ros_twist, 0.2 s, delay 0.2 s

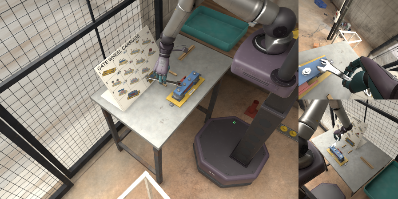R 446 247 909, 0 2 -100, -38 93 2, 13, tips 17 32 125, 24 59 126, 6 60 125, -10 44 56, -22 42 51. Base. Camera -75 898 1883, 42 -42 -81, -76 -65 -6

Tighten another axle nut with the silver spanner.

twist: {linear: {x: -0.014, y: 0.008, z: -0.084}, angular: {x: 0.00, y: 0.00, z: 0.32}}
gripper: {position: 0.001}
thumb: {thumb_x: 0.000, thumb_y: 0.000, thumb_z: 0.000}
index: {index_x: 0.000, index_y: 0.000, index_z: 0.000}
middle: {middle_x: 0.000, middle_y: 0.000, middle_z: 0.000}
ring: {ring_x: 0.000, ring_y: 0.000, ring_z: 0.000}
little: {little_x: 0.000, little_y: 0.000, little_z: 0.000}
cmd_vel: {linear: {x: 0.000, y: 0.000}, angular: {z: 0.00}}
